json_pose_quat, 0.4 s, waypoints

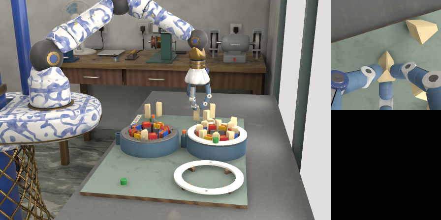R 587 80 72, 0 0 -100, 52 -85 0, 12, tips 0 -14 146, 12 7 146, -12 7 146. Base. Camera 421 -1359 528, 3 95 -31, 100 -4 -1
{"arm": {"position": [0.587, 0.080, 0.072], "rotation": [0.002, -0.963, -0.270, -0.002], "gripper": 0.012, "thumb": [0.000, -0.014, 0.146], "index": [0.012, 0.007, 0.146], "middle": [-0.012, 0.007, 0.146]}, "base": [0.000, 0.000, 0.000]}

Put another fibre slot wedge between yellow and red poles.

{"arm": {"position": [0.587, 0.080, 0.077], "rotation": [0.004, -0.962, -0.273, -0.002], "gripper": 0.000, "thumb": [0.000, -0.004, 0.142], "index": [-0.001, 0.000, 0.139], "middle": [0.001, -0.001, 0.139]}}
